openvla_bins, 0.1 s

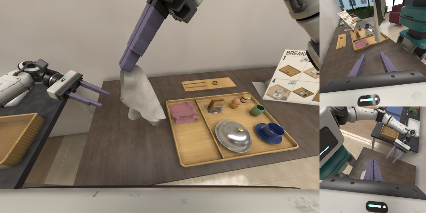R -71 -92 230, -60 66 45, -38 -73 57, 2. L -250 -31 468, 89 39 25, -17 77 -61, 56. Base. Head 0 52. Camera 1361, 0 -62 -78

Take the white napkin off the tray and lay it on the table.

128 128 128 128 128 128 0 129 128 128 128 128 128 112 128 128 128 128 128
